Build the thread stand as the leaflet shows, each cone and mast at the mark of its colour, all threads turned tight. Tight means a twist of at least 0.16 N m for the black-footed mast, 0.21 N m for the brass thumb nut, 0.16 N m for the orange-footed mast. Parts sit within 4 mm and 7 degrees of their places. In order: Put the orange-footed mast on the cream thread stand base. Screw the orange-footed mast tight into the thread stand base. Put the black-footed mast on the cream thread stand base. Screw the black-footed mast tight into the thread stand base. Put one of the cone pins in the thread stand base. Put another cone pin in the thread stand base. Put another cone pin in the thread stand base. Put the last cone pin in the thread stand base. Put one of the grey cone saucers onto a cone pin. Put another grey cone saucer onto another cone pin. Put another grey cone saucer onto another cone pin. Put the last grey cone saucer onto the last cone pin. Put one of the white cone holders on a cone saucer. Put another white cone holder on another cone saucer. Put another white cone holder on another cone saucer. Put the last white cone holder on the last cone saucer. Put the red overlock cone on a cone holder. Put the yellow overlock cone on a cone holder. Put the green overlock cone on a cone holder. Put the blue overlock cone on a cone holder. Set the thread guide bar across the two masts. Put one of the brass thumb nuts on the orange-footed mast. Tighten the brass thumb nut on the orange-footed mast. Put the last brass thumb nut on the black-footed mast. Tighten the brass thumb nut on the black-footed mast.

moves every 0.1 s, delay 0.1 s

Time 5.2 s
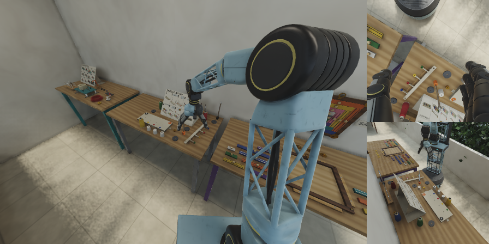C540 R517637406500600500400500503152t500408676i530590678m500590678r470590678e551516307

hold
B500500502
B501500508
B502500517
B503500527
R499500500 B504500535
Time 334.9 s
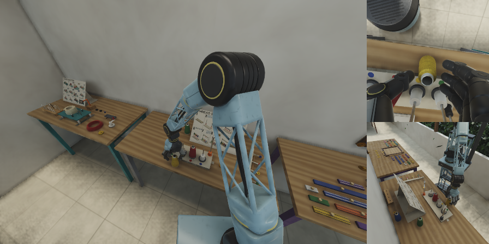C540 R486689380500600500404500529058t500458676i530539678m500540678r470539678e528528324

hold
hold
Rt500502500i500498500m500498500r500499500
Rt500505500i500494500m500494500r500495500
Rt500509500i500491500m500491500r500492500
Rt500511500i500489500m500489500r500489500
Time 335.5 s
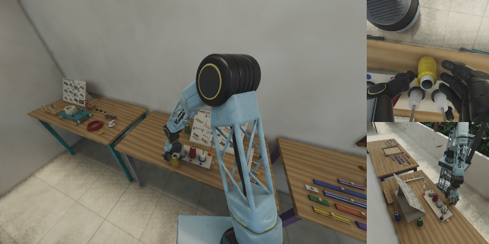C540 R486690379500600500404500529052t500461676i530536678m500536678r470537678e528528324

Rt500501500i500499500m500499500r500499500
Rt500504499i500498499m500498499r500499500
Rt500507498i500497499m500497499r500498499
Rt500513496i500493498m500493498r500494498
Rt500511497r500494499
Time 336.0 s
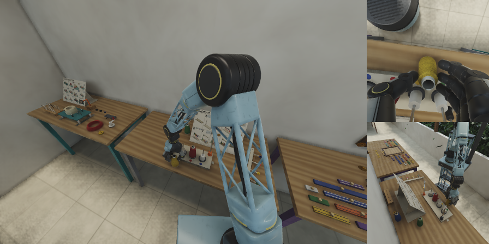C540 R486690379500600500404500529039t500469675i530529678m500531678r470530677e528528324

Ri500496499m500491498
Rr500497500
Ri500498500m500489498
hold
R500498500t500511498i500497500m500487498r500498500
R501491500500498500500t500519493i500493498m500482495r500493498
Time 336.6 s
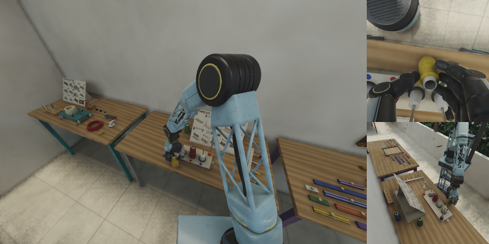C540 R486690379500600500404500529037t500472675i530522676m500532678r470524677e528528324

R501480500500495500500t500523491i500492497m500479494r500491497
R501464500500489500500t500522492i500492498m500477494r500492498
R501450501500483500500t500518494i500496500
R502442503500478500500t500515496i500499501m500478495r500499501
R505442507500477500500t500510497i500502501m500479495r500502501
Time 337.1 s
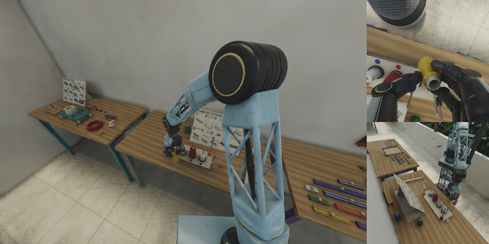C540 R486672380500600500400500510036t500477674i530514675m500536680r470515674e534522316

R512450518500476500500t500506498i500504501m500481495r500504501
R520459529499476499500t500503499i500506502m500483496r500506502
R525471537499478499500t500501500i500506502m500485497r500506502
R526480538499480500500t500501500r500505501
R522491532500483500500m500487497e508506513
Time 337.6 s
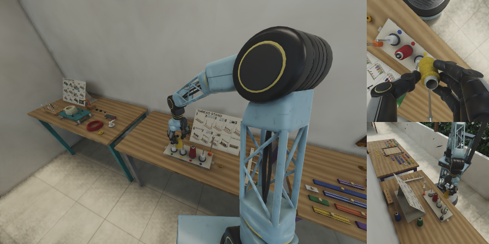C540 R495650393500600500406500467037t500473676i530520677m500533679r470521677e545517309

R516499523500487500500t500505499m500486496
R508506513501490500500t500507498r500500501
R504509506501493500500t500510497i500499500m500487496r500499500
R502507501r500498500
R500502500m500486496
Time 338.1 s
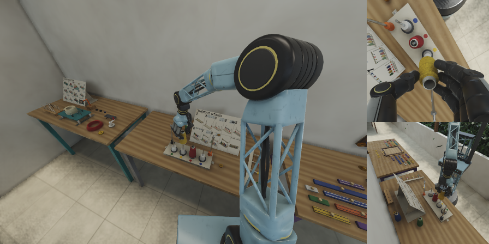C540 R501651402499600500414499449037t500471676i530521677m500531679r470523677e548520315

hold
hold
R500508500t500508498m500488497
R501517500
R501530500r500501500
R501538500m500487497
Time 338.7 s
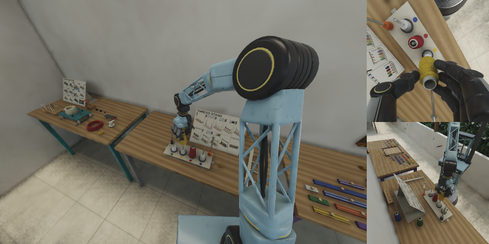C540 R501655402500600500414500449037t500471676i530520677m500531679r470521677e548521317

R500536500t500507498i500501500
R500530500
R500524499
R500521500
R500520500t500509498i500499500r500499500
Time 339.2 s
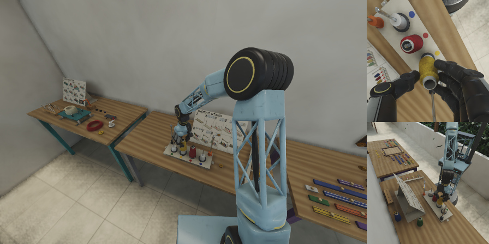C540 R501673401500600500414500449037t500471676i530521677m500531679r470522677e546527327

R500520500
R500516500
R500512499
R500506499t500507498i500501500m500488497r500501500
Rt500506498m500489497
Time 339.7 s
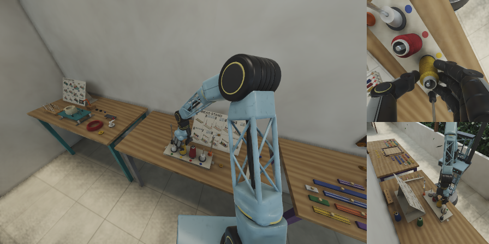C540 R501682402500600500414500449037t500471676i530520677m500531679r470521677e545531332

Rt500505498r500502500
Ri500501500r500501500
Rt500506499m500491498
Rt500503500i500499500m500497500r500499500
Rt500501500i500499500m500501500
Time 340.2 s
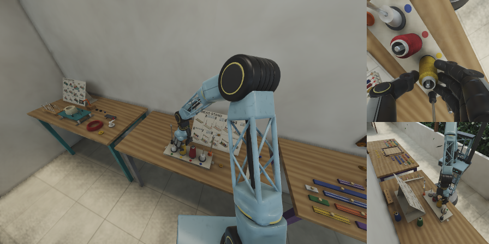C540 R501682402499600500414500449037t500470676i530521677m500530678r470523677e545531332

Rt500500499i500501500r500501500
Rt500499500m500502500
Rt500499500i500502500r500502500
Rt500497500i500504500m500503500r500504500
Rt500493500i500510501m500506500r500509501
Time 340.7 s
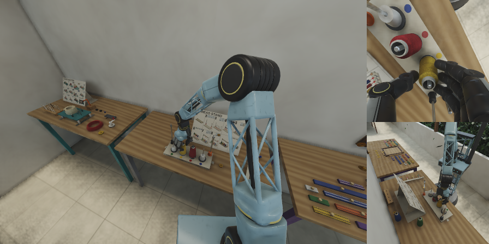C540 R501683401499600500414500449041t500468676i530522677m500533679r470524677e545531332

Rt500490500i500514501m500508500r500512501
Rt500493500i500512501r500511501
Ri500508500m500503499
Rm500500499r500504500
R501499500i500502500m500498500
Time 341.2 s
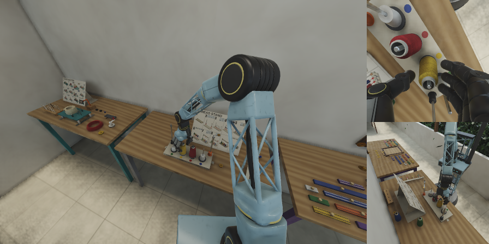C540 R501683401499600500414500449057t500460676i530537678m500540678r470537678e545531332

R501492500
R500482501500499500500
R500470504500497500500
R501464509499494500500t500499500i500501500m500501500r500501500
R504467521499492499500
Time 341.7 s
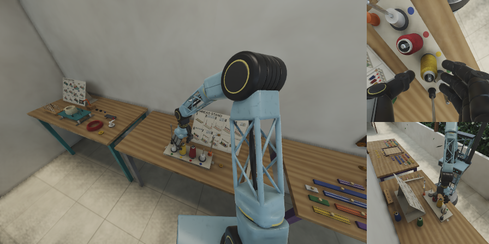C540 R501675402499600500415500447056t500459676i530538678m500538678r470538678e546528328

R506474534500491500500
R507483545500491500500
R509487553500491500500
R508489556500490500500
R508489556500490500500
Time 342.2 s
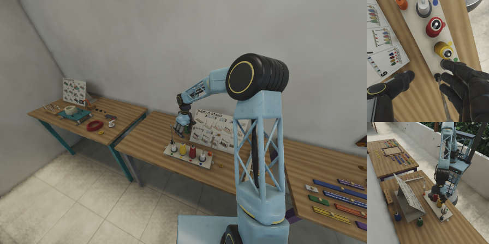C540 R504662421500600500425500434057t500459676i530539678m500539678r470539678e551532334

R509489556500490500500
R509491556501490500500
R508498554501491500500
R507506551501491500500
R506520542
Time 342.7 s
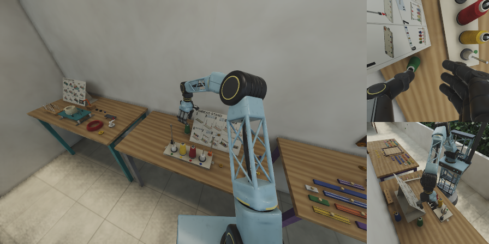C540 R509657451500600499438499421057t500459676i530539678m500539678r470539678e553549352

R504532532
R502536519
R501534510
R501526504
R500516501
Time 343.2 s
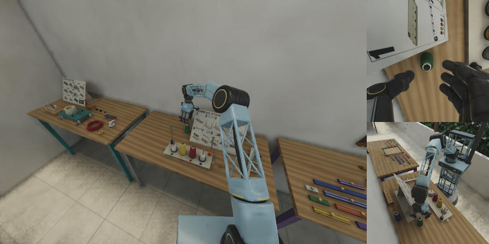C540 R511672466500600499442499418057t500459676i530539678m500539678r470539678e551566364

R500507500501499500500
hold
hold
hold
R500509499
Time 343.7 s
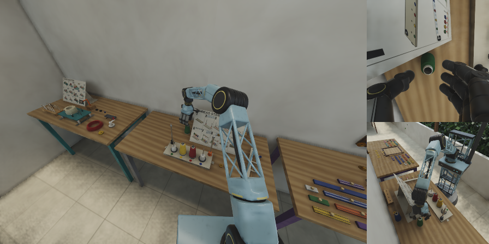C540 R511676467500600500443500418057t500459676i530539678m500539678r470539678e551568365

R499518499
R499527500
R500529500
R501524499
R500515500
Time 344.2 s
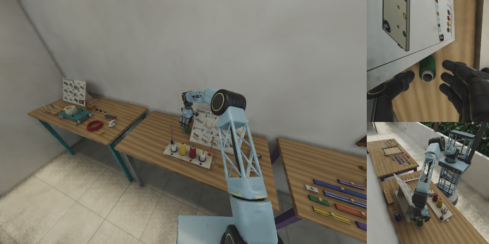C540 R511688466500600499443500418058t500459676i530539678m500539678r470539678e551573368

R499506500
hold
hold
Rt500502500i500498500m500498500r500498500
Rt500506500i500495500m500494500r500495500
Rt500509500i500492500m500491500r500492500
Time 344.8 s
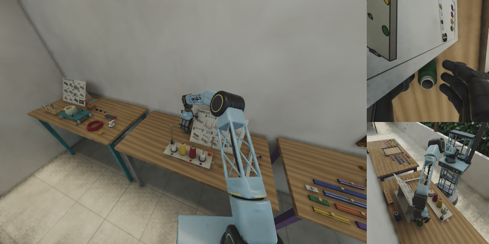C540 R511690466500600500443500418056t500459676i530538678m500539678r470538678e551574368

Rt500511500i500490500m500489500r500490500
Rt500502500i500499500m500499500r500499500
Rt500504499i500499500m500498500r500499500
Rt500508497i500498499m500496498r500498499
Rt500512496i500495498m500494498r500495498
